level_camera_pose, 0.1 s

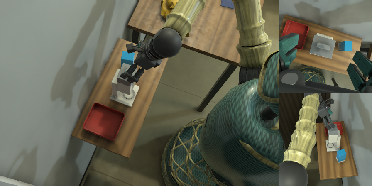R 22 909 496, -42 89 16, 35 0 94, 112. Camera 1193, 5 92 39, 100 -5 0
R506727374458589516535500594112

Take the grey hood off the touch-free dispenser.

R505729373458589515535501594112
